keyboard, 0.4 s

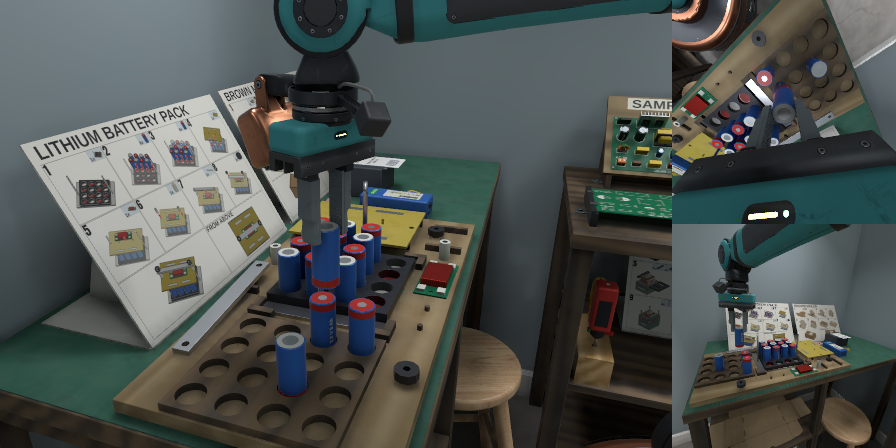R -14 225 536, 0 100 -1, -69 -1 -72, 31. Camera 1217, 0 38 92, 100 1 0

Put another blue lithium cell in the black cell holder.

> d43 w89 q16 x8
